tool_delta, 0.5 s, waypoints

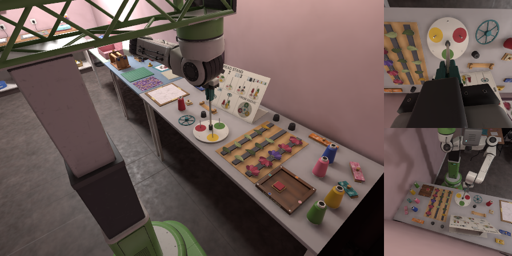R 55 604 1042, 0 100 0, -72 0 69, 12. Base. Camera 851, -5 61 79, 100 8 0

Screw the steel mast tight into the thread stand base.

R500500500500500379509 B500500500
